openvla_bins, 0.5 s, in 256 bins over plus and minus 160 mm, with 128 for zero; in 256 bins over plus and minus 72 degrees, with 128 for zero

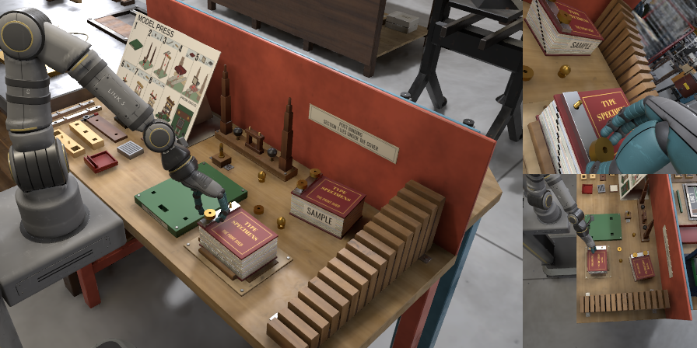R -113 88 1183, -3 80 60, 94 23 -26, 31, tips 12 17 104, 18 61 106, 3 61 105. Base. Camera 1765, 3 -80 -60

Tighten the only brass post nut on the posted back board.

128 128 128 128 128 128 22 129 135 127 127 121 127 128 125 127 128 128 128
